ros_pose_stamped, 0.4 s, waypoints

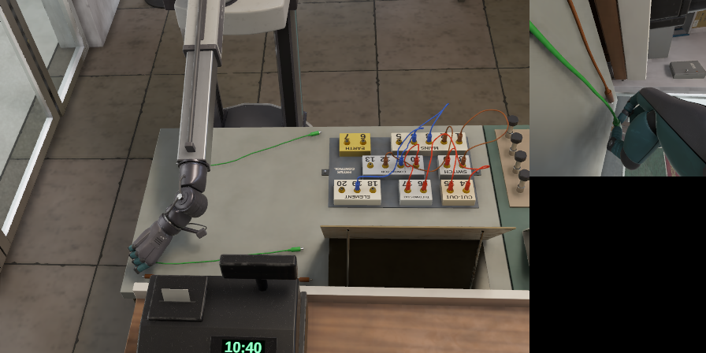R 901 -105 15, -7 -71 -70, 98 -19 10, 0, tips 18 37 103, 19 59 104, 7 32 70, -8 29 64, -17 31 56. Base. Camera 1809 494 1484, -63 -15 -76, -13 99 -9
pose: {position: {x: 0.9011, y: -0.1054, z: 0.0148}, orientation: {x: 0.725, y: 0.571, z: -0.269, w: 0.278}}
gripper: {position: 0.0000}
thumb: {thumb_x: 0.0177, thumb_y: 0.0369, thumb_z: 0.1034}
index: {index_x: 0.0187, index_y: 0.0588, index_z: 0.1042}
middle: {middle_x: 0.0067, middle_y: 0.0320, middle_z: 0.0701}
ring: {ring_x: -0.0077, ring_y: 0.0288, ring_z: 0.0639}
little: {little_x: -0.0170, little_y: 0.0310, little_z: 0.0563}
base: {forward: 0.0000, left: 0.0000, turn_left: 0.000}

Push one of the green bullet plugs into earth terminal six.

pose: {position: {x: 0.8682, y: -0.0860, z: 0.0574}, orientation: {x: 0.733, y: 0.583, z: -0.238, w: 0.257}}
thumb: {thumb_x: 0.0182, thumb_y: 0.0392, thumb_z: 0.1016}
index: {index_x: 0.0197, index_y: 0.0532, index_z: 0.1012}
middle: {middle_x: 0.0066, middle_y: 0.0314, middle_z: 0.0708}
ring: {ring_x: -0.0079, ring_y: 0.0293, ring_z: 0.0626}
little: {little_x: -0.0166, little_y: 0.0310, little_z: 0.0570}
base: {forward: 0.0001, left: 0.0001, turn_left: 0.000}
